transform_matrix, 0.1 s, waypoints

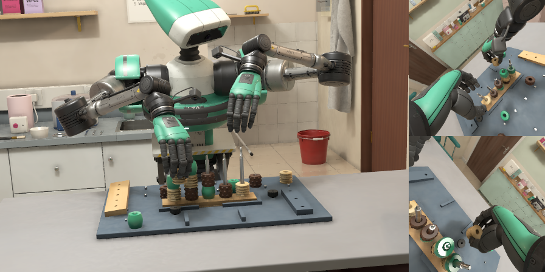R 632 -71 126, 0 -1 -100, 94 33 0, 28, tips 15 25 124, 21 68 125, 4 69 125, -12 63 122, -27 65 109. L 529 81 211, -6 -13 -99, -94 33 1, 46, tips 15 -16 124, 21 -77 126, 4 -77 125, -13 -78 122, -28 -80 110. Base. Camera 1998 -119 490, -98 8 -20, 9 99 -5
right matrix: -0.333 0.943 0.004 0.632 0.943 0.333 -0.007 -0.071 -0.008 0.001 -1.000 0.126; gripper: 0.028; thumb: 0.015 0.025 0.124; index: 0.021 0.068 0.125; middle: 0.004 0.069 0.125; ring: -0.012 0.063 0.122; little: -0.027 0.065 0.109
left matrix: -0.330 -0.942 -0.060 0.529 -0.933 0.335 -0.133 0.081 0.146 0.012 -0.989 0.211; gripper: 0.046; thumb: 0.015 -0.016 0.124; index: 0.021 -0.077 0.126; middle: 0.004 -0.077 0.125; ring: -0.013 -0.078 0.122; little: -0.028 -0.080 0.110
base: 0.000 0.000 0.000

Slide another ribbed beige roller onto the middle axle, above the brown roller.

right matrix: -0.334 0.943 -0.001 0.592 0.943 0.334 -0.007 -0.029 -0.006 -0.003 -1.000 0.174; gripper: 0.013; thumb: 0.015 0.028 0.124; index: 0.021 0.065 0.124; middle: 0.004 0.067 0.125; little: -0.028 0.066 0.109
left matrix: -0.333 -0.942 -0.037 0.484 -0.940 0.335 -0.066 0.076 0.074 0.013 -0.997 0.179; index: 0.021 -0.078 0.126
